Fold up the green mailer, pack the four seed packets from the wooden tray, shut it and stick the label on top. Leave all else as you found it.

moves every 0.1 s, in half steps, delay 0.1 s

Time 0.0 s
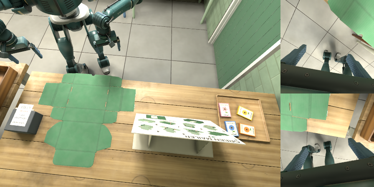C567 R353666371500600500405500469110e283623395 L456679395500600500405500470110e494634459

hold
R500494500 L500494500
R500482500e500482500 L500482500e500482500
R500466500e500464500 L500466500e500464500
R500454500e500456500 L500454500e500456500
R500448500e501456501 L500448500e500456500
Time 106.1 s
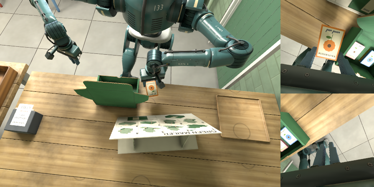C567 R417667366500600500409500543012e380612431 L509676340501600500401501488057e583610335

L375502510499526501500
L391514509501522501500
L411530509501518501500e411514501
L443550505500512503500e442524501
L467568501499506501500
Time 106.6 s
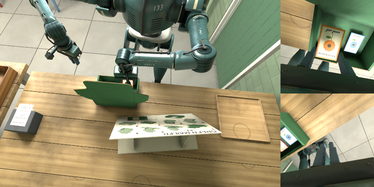C567 R417667366500600500409500543012e380612431 L483682343501600500400501507057e556614334

L487576498499502501500
L497570500
L500554500
L501538499
L501530499
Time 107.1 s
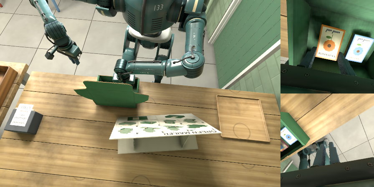C567 R417667366500600500409500543012e380612432 L481699343500600500400500508057e553623333

L500528500500500500513
L500518500
hold
hold
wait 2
L500450500e503468500
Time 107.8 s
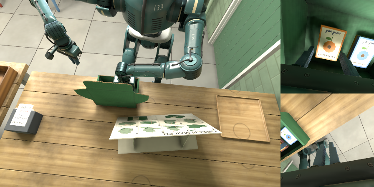C567 R417667366500600500409500543012e380612432 L481703343500600500400500508070e552626333

L501404499e511442500
L510394499500504503500e525440500
L527410499500508503497
L561440494500514506500
L592468491500522508497
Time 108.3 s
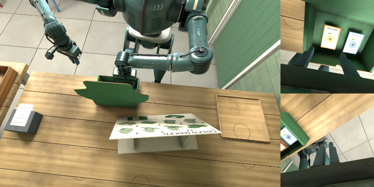C567 R417667366500600500409500543012e380611432 L485680343498600499401498513067e563613333

L613486487498528510500
L623494486498532513497e651504528
L625498484498534516500
L622498481497534520496
L619498476494534525500
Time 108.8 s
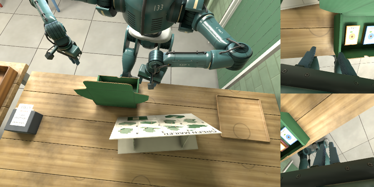C567 R417667366500600500409500543012e380612432 L521677338482598500411484543057e605616343

L615498471493534532495
L606496466491534540500
L599494461491534545495
L592494460490532547500
L587492460488532548500
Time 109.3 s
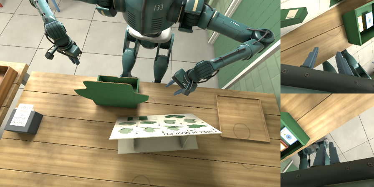C567 R417667366500600500409500543012e380612432 L547675329450586503437461567047e636625375

L590492460488532551495
L591490458487534552500
L584488463487532549500
L561490474490522538500
L537494483494514523500
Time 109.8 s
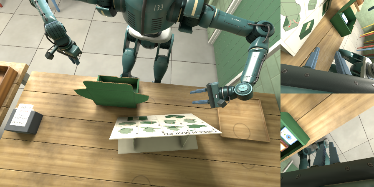C567 R417667366500600500409500543012e380612432 L572672317417553516484450585042e638627379

L516496493496508510500
L501498499499502501497
L500500500500500500497
hold
hold
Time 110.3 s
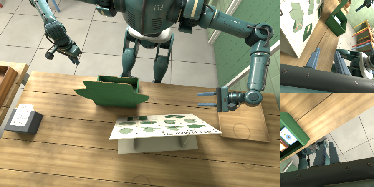C567 R417667366500600500409500543012e380612432 L574672317415549518489450586039e637627378

hold
hold
B500504498
B501511496
B502519494
B502525492
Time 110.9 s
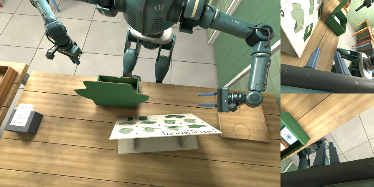C567 R419667366500600500410500543012e384612431 L576672315415550519490450586039e641627375

B502529490
B502532488
L500500500 B503532488
B503529490
B502526491
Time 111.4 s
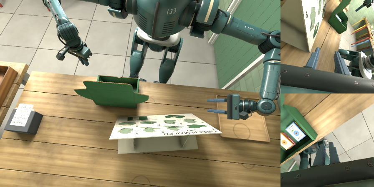C567 R433667364500600500412500547012e400612431 L588672306416550523494450586039e654627364

B501521493
B501514495
B501506498
hold
hold
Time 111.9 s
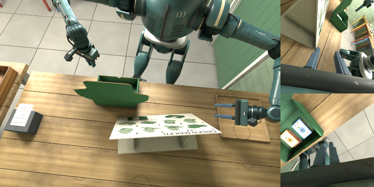C567 R438667363500600500413500549012e406612431 L592672303416550524495450587039e659627359

hold
hold
L480524486
L459548470
L454556467
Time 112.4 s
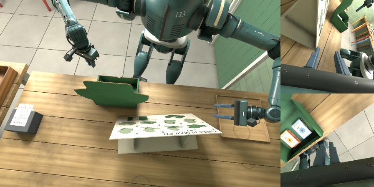C567 R438667363500600500413500549012e406612431 L589675301416549524495450587039e656629355

L456550473
L462540484
L465530495
L467522504
L467518507
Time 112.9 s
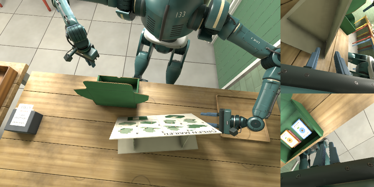C567 R438667363500600500413500549012e406612431 L577687296416549524495450587039e650633347

L469518508
L472518508
L483510505
hold
L500500500
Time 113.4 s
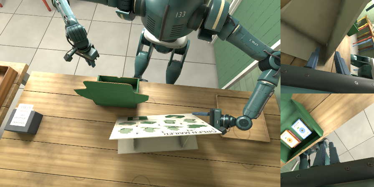C567 R438667363500600500413500549012e406612431 L571690298416549524495450587039e649635346

L500500500500500500496
hold
L500500500500502500496
L500500500500502500496
L500500500500500500496
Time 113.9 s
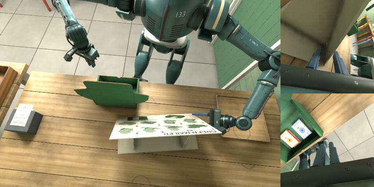C567 R438667363500600500413500549012e406612431 L571691298417549525496450587031e649635346

L500500500500498500496
L500500500500500500496
L500500500500500500496
L500500500500500500496
L500500500500500500496
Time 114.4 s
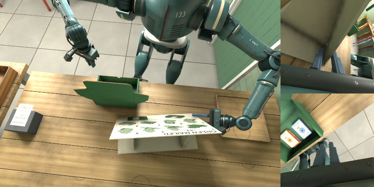C567 R438667363500600500413500549012e406612431 L571691298416549524496450587022e649635346

L500500500500500500496
L500500500500500500496
L500500500500500500496
L500500500500500500495
hold
